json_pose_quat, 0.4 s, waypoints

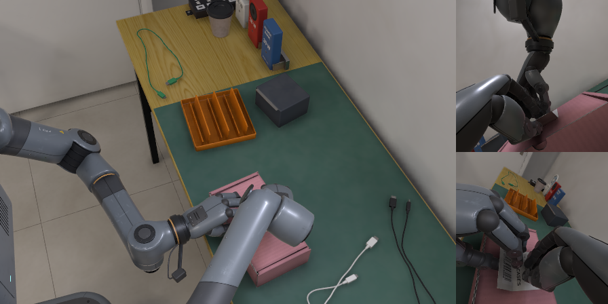R 651 -25 851, -6 10 -99, 32 95 8, 3, tips 18 37 124, 24 56 124, 6 57 125, -13 57 121. L 601 -25 860, 78 8 -62, -61 -15 -78, 13, tips 17 -31 124, 25 -60 125, 6 -60 124, -14 -58 121. Base. Camera 402 -571 1861, 17 58 -79, 96 -28 0
{"right": {"position": [0.651, -0.025, 0.851], "rotation": [0.038, -0.158, -0.986, -0.045], "gripper": 0.003, "thumb": [0.018, 0.037, 0.124], "index": [0.024, 0.056, 0.124], "middle": [0.006, 0.057, 0.125], "ring": [-0.013, 0.057, 0.121]}, "left": {"position": [0.601, -0.025, 0.860], "rotation": [0.309, -0.695, 0.573, -0.304], "gripper": 0.013, "thumb": [0.017, -0.031, 0.124], "index": [0.025, -0.060, 0.125], "middle": [0.006, -0.060, 0.124], "ring": [-0.014, -0.058, 0.121]}, "base": [0.000, 0.000, 0.000]}

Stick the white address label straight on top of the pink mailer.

{"right": {"position": [0.651, -0.025, 0.844], "rotation": [0.039, -0.159, -0.986, -0.046], "thumb": [0.016, 0.036, 0.124], "index": [0.024, 0.057, 0.124], "ring": [-0.014, 0.057, 0.121]}, "left": {"position": [0.602, -0.025, 0.867], "rotation": [0.315, -0.692, 0.570, -0.310], "gripper": 0.027, "thumb": [0.017, -0.021, 0.123], "index": [0.025, -0.067, 0.125], "middle": [0.006, -0.068, 0.124], "ring": [-0.014, -0.068, 0.121]}, "base": [0.000, 0.000, 0.001]}
